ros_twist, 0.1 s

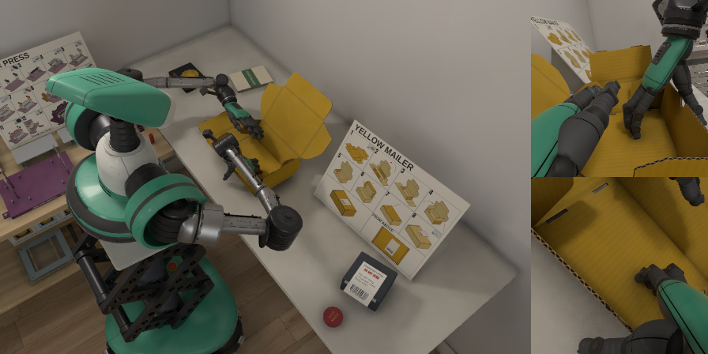R 355 -3 824, -34 -5 -94, 92 16 -34, 88, tips 42 31 124, 21 134 103, 4 135 101, -12 133 103, -31 125 83. L 454 132 850, -42 -49 -77, -30 87 -39, 29, tips 55 -104 74, 27 -143 97, 4 -153 102, -18 -145 98, -40 -123 85. Base. Camera -102 -839 2061, 35 50 -79, 81 -58 -1

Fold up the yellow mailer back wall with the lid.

right_twist: {linear: {x: 0.000, y: 0.000, z: 0.000}, angular: {x: 0.00, y: 0.00, z: 0.00}}
right_gripper: {position: 0.073}
right_thumb: {thumb_x: 0.000, thumb_y: 0.000, thumb_z: 0.000}
right_index: {index_x: 0.000, index_y: 0.000, index_z: 0.000}
right_middle: {middle_x: 0.000, middle_y: 0.000, middle_z: 0.000}
right_ring: {ring_x: 0.000, ring_y: 0.000, ring_z: 0.000}
right_little: {little_x: 0.000, little_y: 0.000, little_z: 0.000}
left_twist: {linear: {x: -0.055, y: 0.009, z: -0.060}, angular: {x: -0.07, y: -0.66, z: -0.15}}
left_gripper: {position: 0.029}
left_thumb: {thumb_x: 0.000, thumb_y: 0.000, thumb_z: 0.000}
left_index: {index_x: 0.000, index_y: 0.000, index_z: 0.000}
left_middle: {middle_x: 0.000, middle_y: 0.000, middle_z: 0.000}
left_ring: {ring_x: 0.000, ring_y: 0.000, ring_z: 0.000}
left_little: {little_x: 0.000, little_y: 0.000, little_z: 0.000}
cmd_vel: {linear: {x: 0.000, y: 0.000}, angular: {z: 0.00}}
